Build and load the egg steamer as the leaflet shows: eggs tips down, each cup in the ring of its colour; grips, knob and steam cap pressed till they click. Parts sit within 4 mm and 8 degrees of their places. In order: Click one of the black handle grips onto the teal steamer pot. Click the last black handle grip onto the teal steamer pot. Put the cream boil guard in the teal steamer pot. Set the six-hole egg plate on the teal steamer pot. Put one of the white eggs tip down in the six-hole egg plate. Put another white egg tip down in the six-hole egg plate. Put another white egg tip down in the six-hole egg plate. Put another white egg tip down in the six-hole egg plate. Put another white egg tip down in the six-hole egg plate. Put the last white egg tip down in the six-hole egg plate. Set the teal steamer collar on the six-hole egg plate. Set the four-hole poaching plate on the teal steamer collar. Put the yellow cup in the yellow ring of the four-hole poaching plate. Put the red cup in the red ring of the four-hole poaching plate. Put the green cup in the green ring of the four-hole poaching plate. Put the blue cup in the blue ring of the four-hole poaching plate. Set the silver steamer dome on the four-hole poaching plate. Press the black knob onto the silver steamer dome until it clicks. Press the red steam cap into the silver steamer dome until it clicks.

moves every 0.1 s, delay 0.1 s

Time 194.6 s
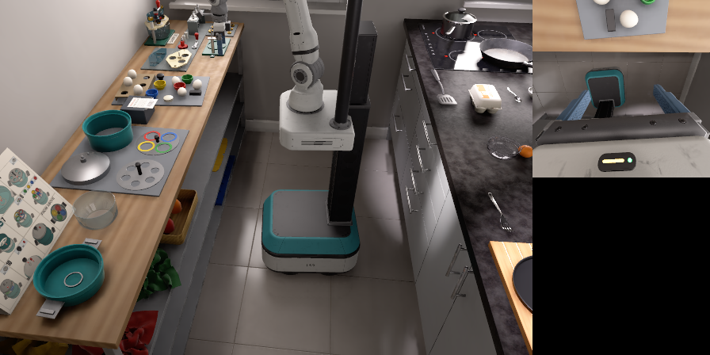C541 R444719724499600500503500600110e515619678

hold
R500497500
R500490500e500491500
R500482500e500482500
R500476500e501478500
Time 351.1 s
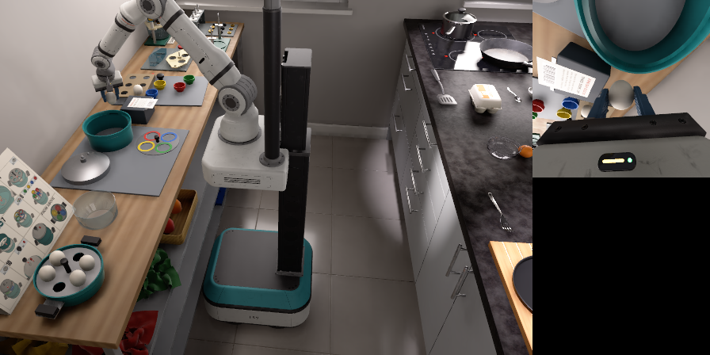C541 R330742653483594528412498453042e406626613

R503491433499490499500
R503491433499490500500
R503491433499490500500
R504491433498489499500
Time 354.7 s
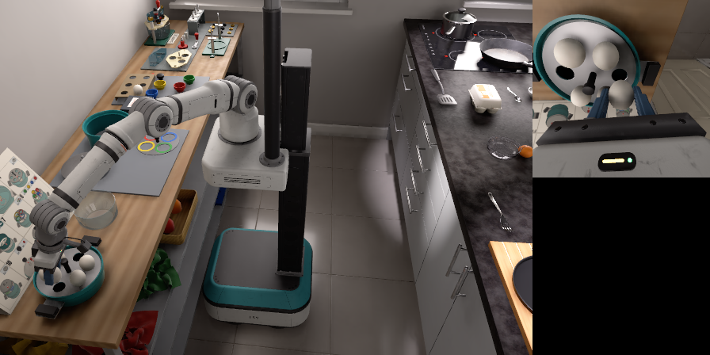C541 R345751436473596495500495400042e413671512

R500506500
R500513500499500500500
R500519499
R500520500
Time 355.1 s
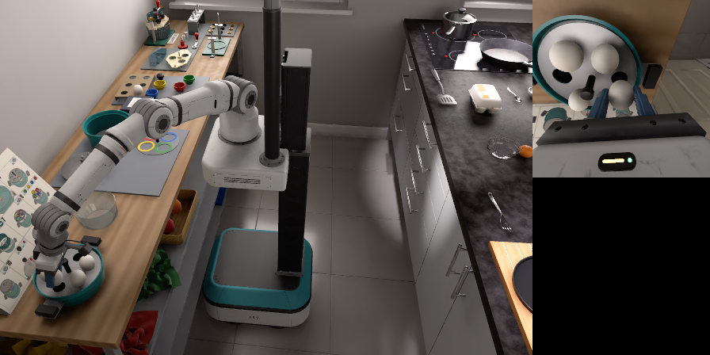C541 R345756435473596494500494400042e412674511

R501517500
R501511500
R500505500
hold
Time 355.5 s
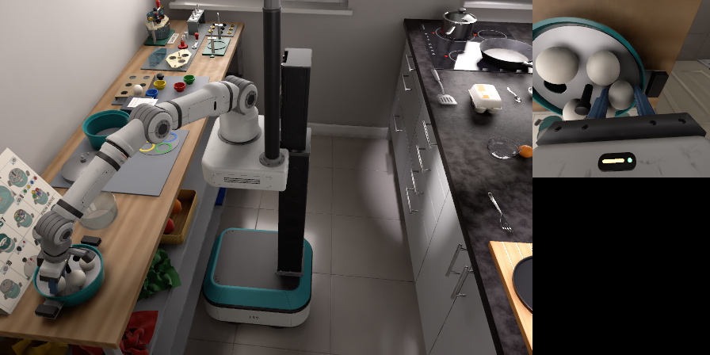C541 R345761435473596494500494400042e412676511

hold
hold
R501501500500500500509
hold
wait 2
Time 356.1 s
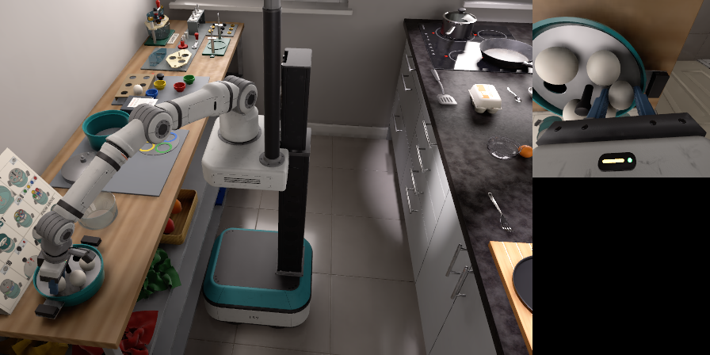C541 R345762435473596494500494400047e412676511

R501493500
R502483501
R505468503500501500500
R507453507500503499500
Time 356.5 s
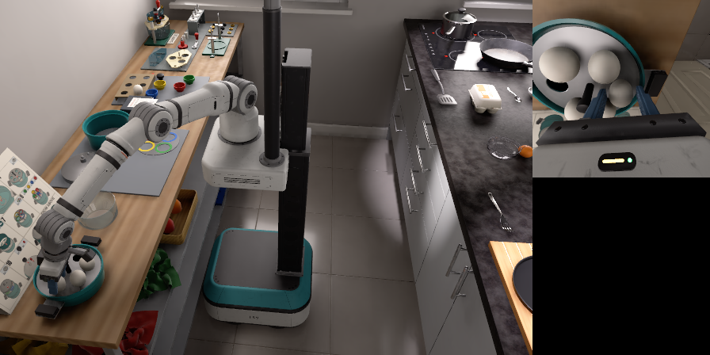C541 R345759436473596494500494400051e413674511

R507446517500506499500
R505447530500508499500
R503454544500510499500
R502463554501512499500
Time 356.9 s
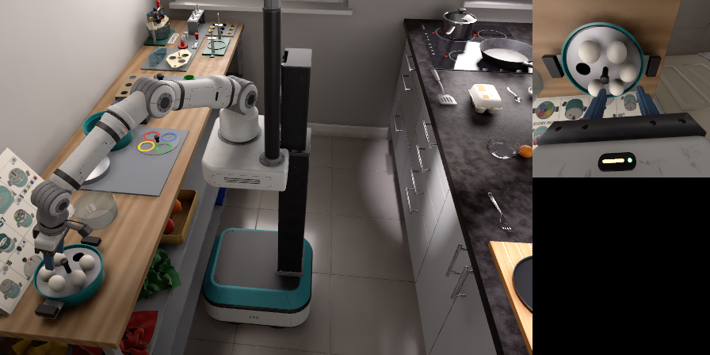C541 R348735445474596496490494401051e417649521

R500473560501513498500
R499480563500514498500
R499486565500515498500
R499490566501516498500
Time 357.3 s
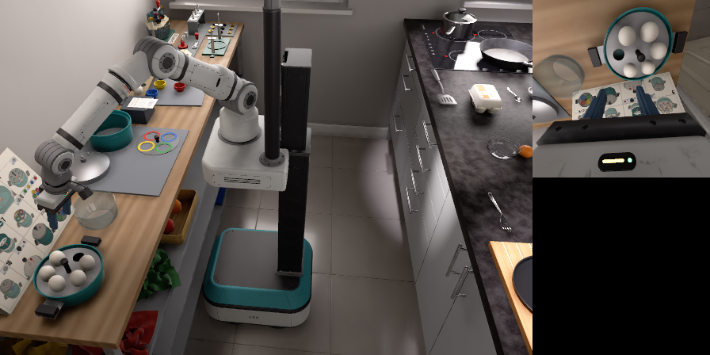C541 R348725468476597501473494404051e419634533

R499494566501517498500
R499496567500518498500
R499498567500518498500
R499500566500519498500
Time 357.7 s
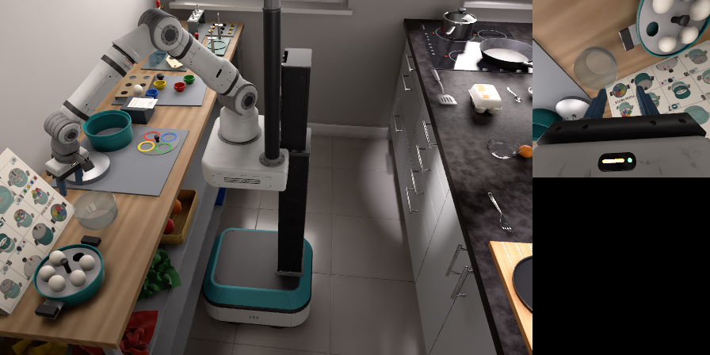C541 R348721497479598506450495414051e422622548

R498501565500519498500
R498502566499519498500
R499503566499519498500
R500505566500520498500
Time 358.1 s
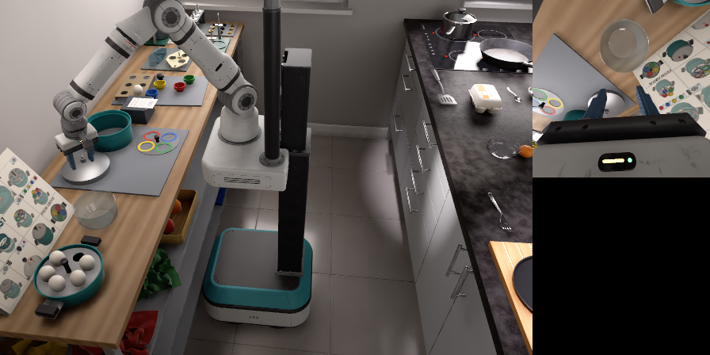C541 R347722526485598510427495431051e423615562

R499506565500520499500
R499506564499520499500
R499506565499520499500
R499507565499520499500
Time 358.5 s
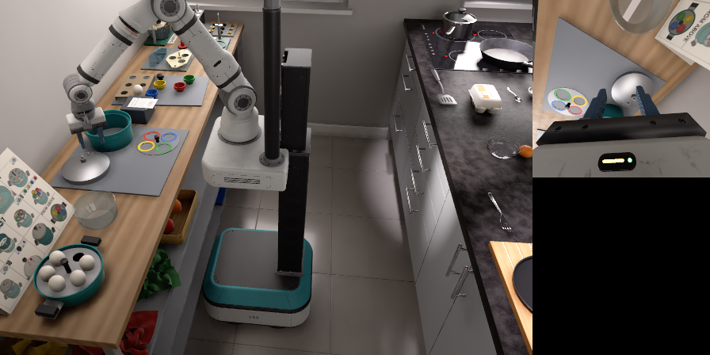C541 R346724554490599512410496456051e423612573

R499507564499520499500
R499508564498520499500
R499509564498521499500
R499509564499520499500
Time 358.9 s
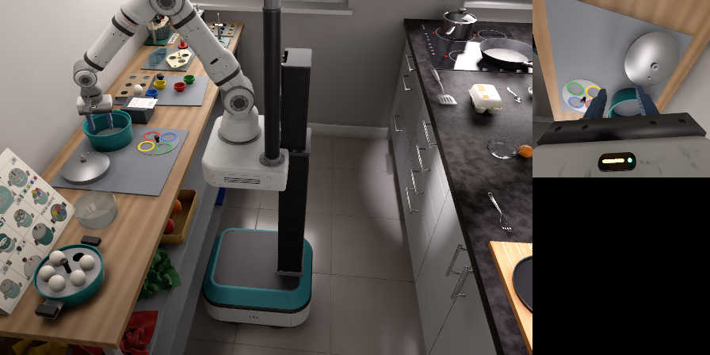C541 R346728583495599511401497486051e421612585

R499509563499520500500
R499510563499520500500
R498510564499519500500
R498510564499519500500
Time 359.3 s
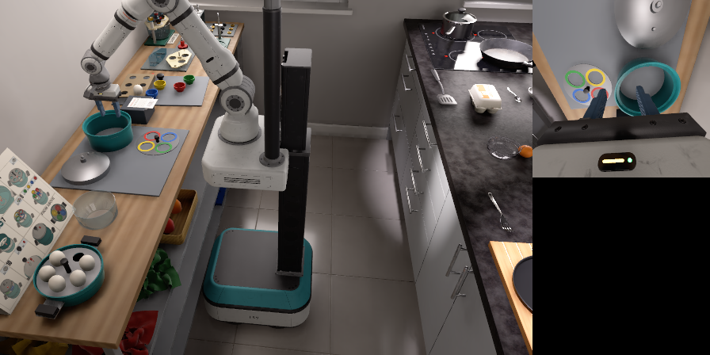C541 R345732611499600509401498517051e417615597

R499511563499519500500
R499511563499519500500
R498511563499518501500
R498511563499517501500
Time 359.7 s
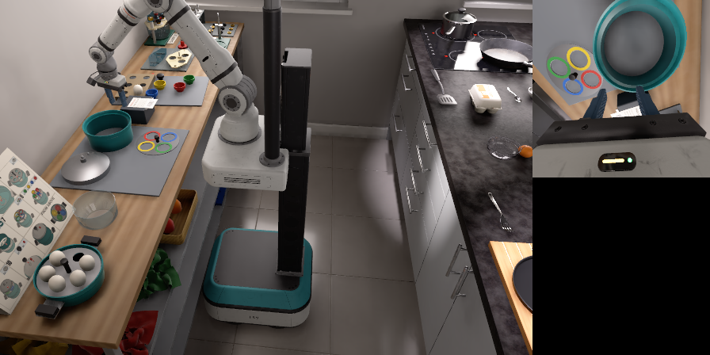C541 R344737639502600506410499544051e412620611

R499511563499517501500
R498512564499517501500
R498512564499516501500
R498512563499515501500
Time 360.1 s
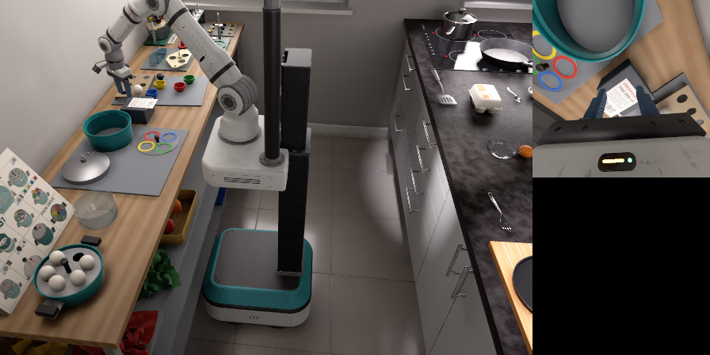C541 R343742667502600503425499566051e408630626

R498513563499515501500
R499513563500514501500
R499513560500512501500
R499513553500511501500
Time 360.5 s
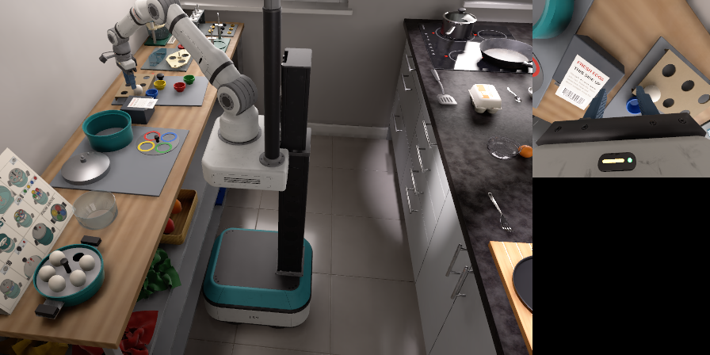C541 R343748698501600500444500583051e405648647

R499513541500508501500
R499514526500505501500
R499510512
R499504504501501500500
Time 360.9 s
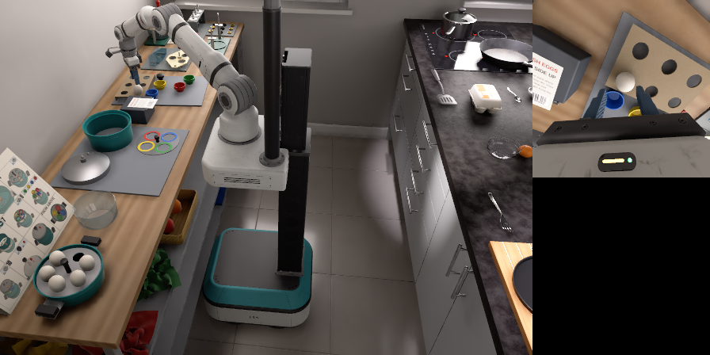C541 R342753713500600499452501588051e404659654

hold
hold
hold
R500507500
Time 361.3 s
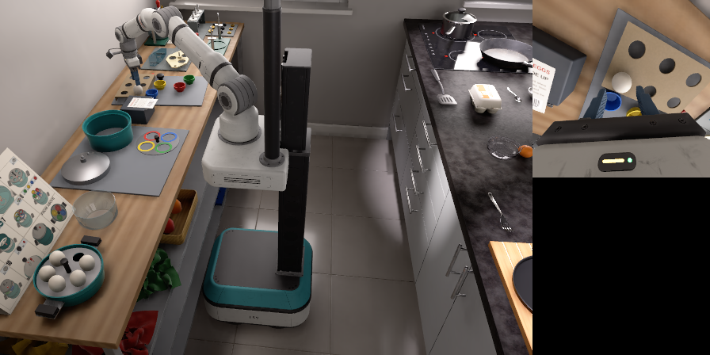C541 R342754714500600500453500588051e403660654

R499514500
R499520500
R499523499
R499520499
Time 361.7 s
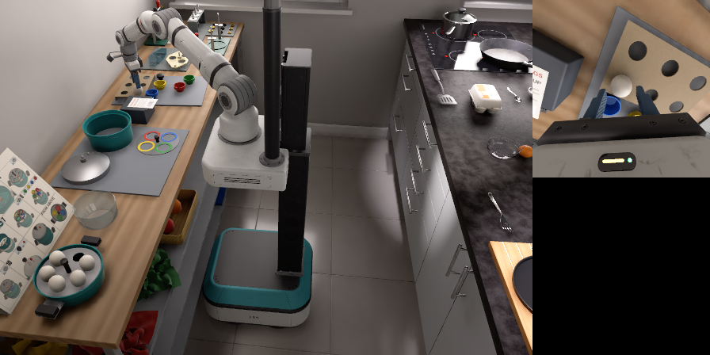C541 R342760715500600500453500588051e402663655

R500515500
hold
R500502500
hold
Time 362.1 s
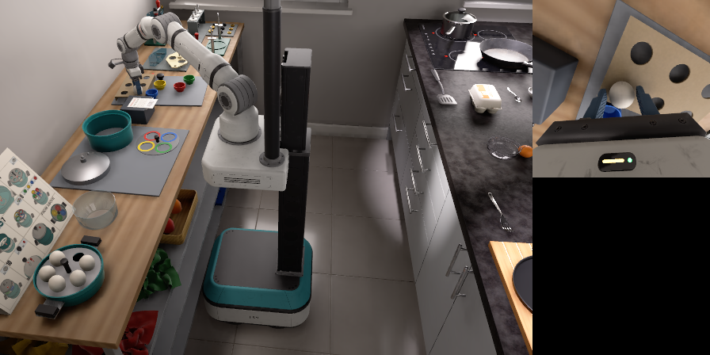C541 R341766714500600500453500588051e401667656

R500500500
hold
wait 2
R501499501
hold
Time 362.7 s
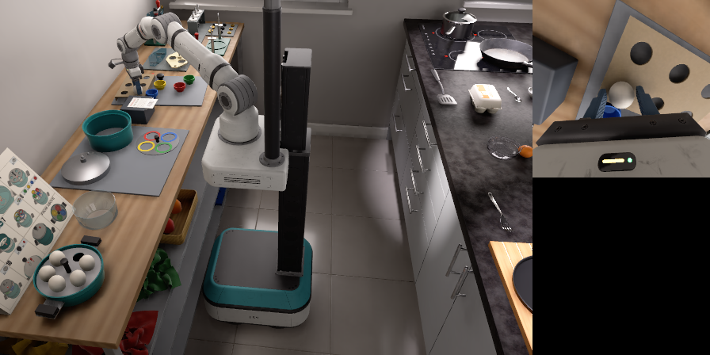C541 R341766714500600500453500588051e401667656

hold
hold
R500500499500500500488
hold
hold
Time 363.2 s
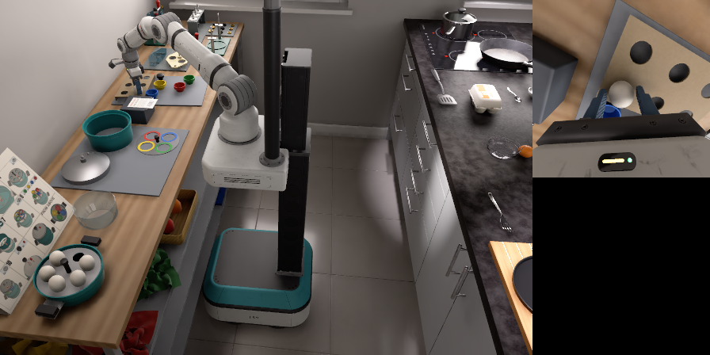C541 R342766714500600500453500588050e401667656

hold
R500500500
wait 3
R500489500
R500477498
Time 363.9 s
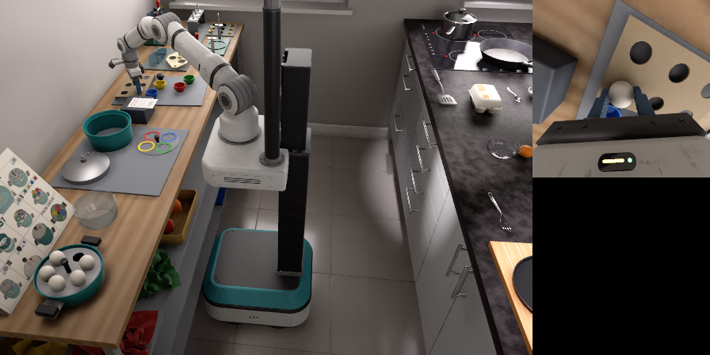C541 R342766715500600500453500588042e401667656

R501464486
R502459471
R501463455
R502473443499501500500
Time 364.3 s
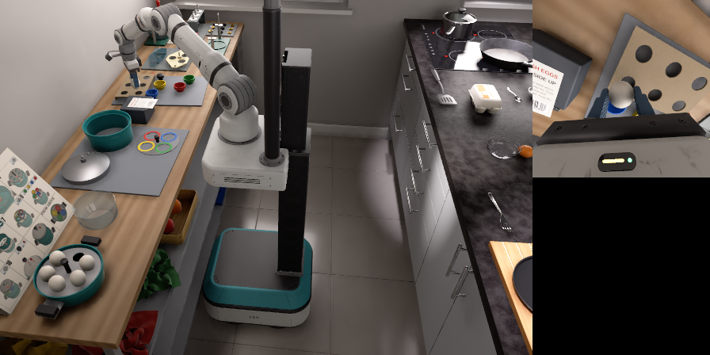C541 R342753708500600500453499588042e404654651

R502481437
R503485435500501500500
R503489435
R502491435499501500500
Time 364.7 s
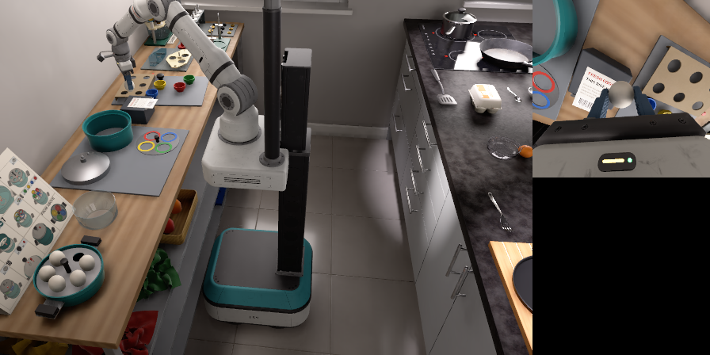C541 R343743679499600501454499589042e408632631

R502493435
R502495434499501499500
R502496434499502500500
R502496434
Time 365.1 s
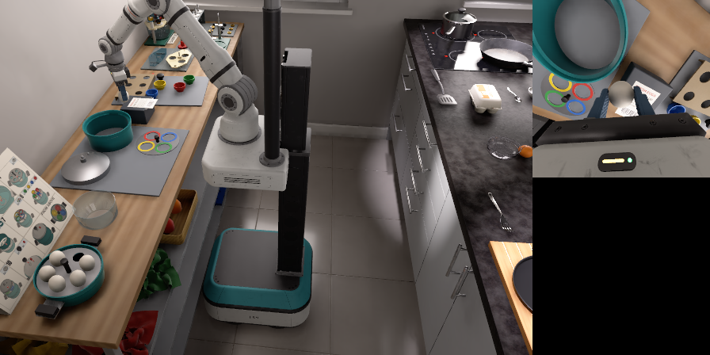C541 R344741653500600500456500590042e410625620

R503497435500501500500
R502498435500501500500
R502499434499501500500
R502499434499501500500
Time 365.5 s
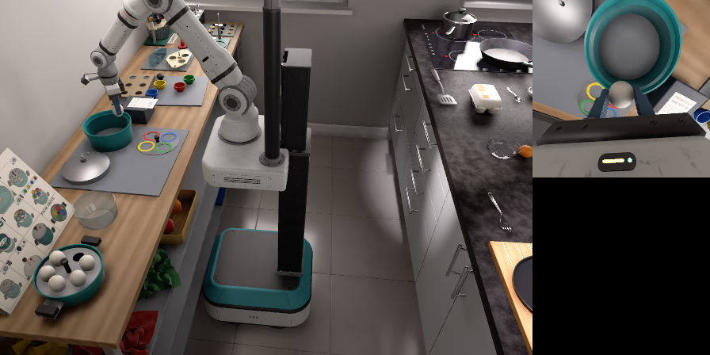C541 R345739621499600500458499591042e413618602

R502500435499502500500
R501500435
R501500434499501500500
R501501434499501500500
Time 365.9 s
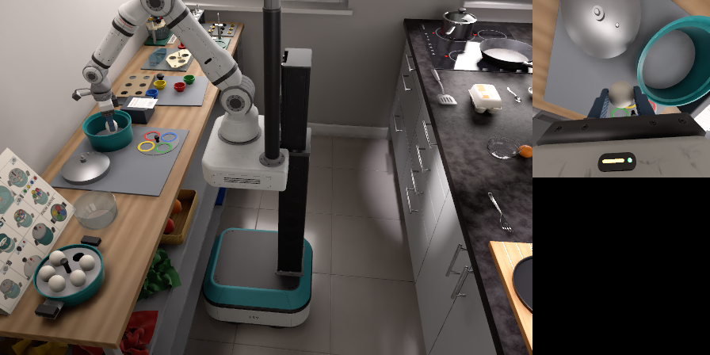C541 R346739592499600500460500591042e414616589

R502502434
R501502434500502500500
R501502434
R501502434499501501500
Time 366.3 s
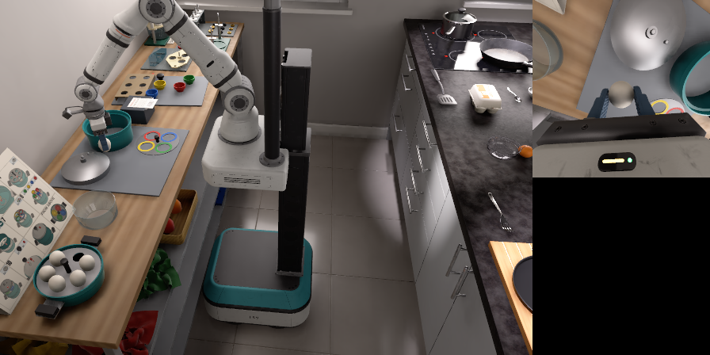C541 R347740567499600500461500592042e414617579

R501502435499501501500
R501503435499501500500
R501504434499501500500
R500504434499501500500
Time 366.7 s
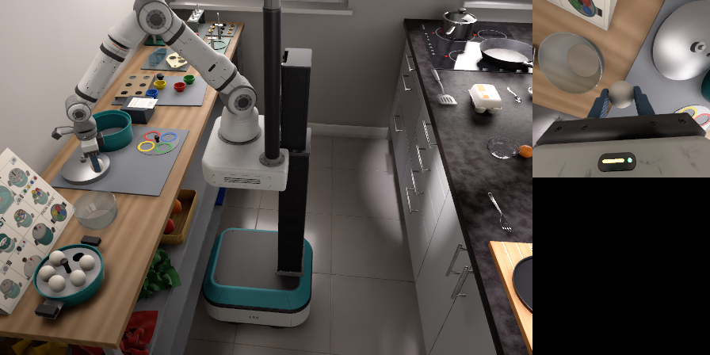C541 R348741538499600500463500593042e413621566

R501504434499501500500
R501504434499501500500
R501505434500501501500
R501505434500501501500
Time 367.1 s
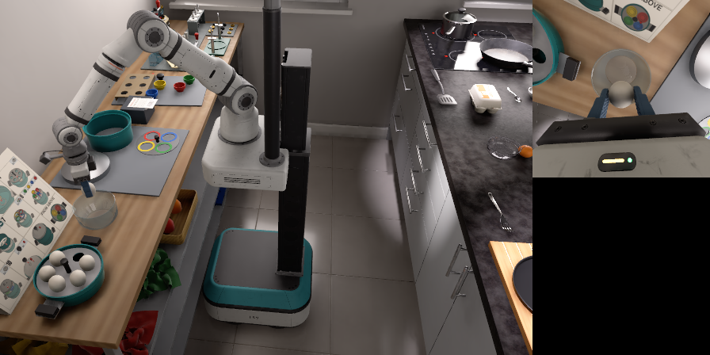C541 R349743505499600499465500594042e411631547

R501506435499501500500
R501507436499501500500
R501508441
R501509449
